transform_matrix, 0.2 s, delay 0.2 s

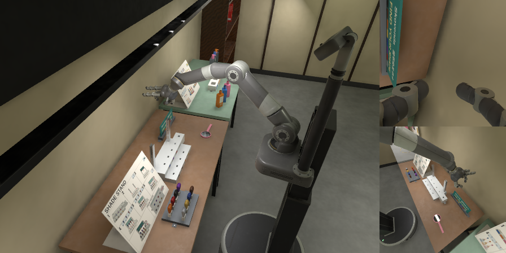R 887 -173 1141, 59 -24 -77, 79 34 51, 34, tips 0 -30 176, 30 125 156, 0 27 178, -30 123 159. Base. Camera 76 1270 2100, 31 -75 -58, -92 -40 3
matrix: -0.144 0.792 0.593 0.887 0.909 0.343 -0.237 -0.173 -0.391 0.505 -0.769 1.141; gripper: 0.034; thumb: 0.000 -0.030 0.176; index: 0.030 0.125 0.156; middle: 0.000 0.027 0.178; ring: -0.030 0.123 0.159
base: 0.000 0.000 0.000

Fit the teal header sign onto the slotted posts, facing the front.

matrix: -0.151 0.909 0.388 0.887 0.901 0.287 -0.324 -0.213 -0.406 0.301 -0.863 1.051; thumb: 0.000 -0.029 0.176; index: 0.030 0.125 0.157; ring: -0.030 0.125 0.156
